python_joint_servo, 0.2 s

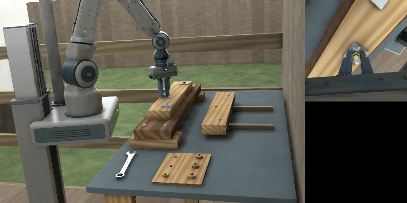R joints -43 13 -32 136 13 34 64, 384 83 133, 0 0 -100, -89 -46 0, 16. Torso joints 495. Base. Camera 402 -1550 553, -4 96 -27, 100 2 -8
arm.servo_j([-0.756, 0.235, -0.553, 2.367, 0.228, 0.588, 1.120])
arm.gripper.move(0.016)
torso.move(0.495)
base.move(0.000, 0.000, 0.000)

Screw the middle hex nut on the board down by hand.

arm.servo_j([-0.885, 0.259, -0.701, 2.364, 0.298, 0.604, 1.537])
arm.gripper.move(0.013)
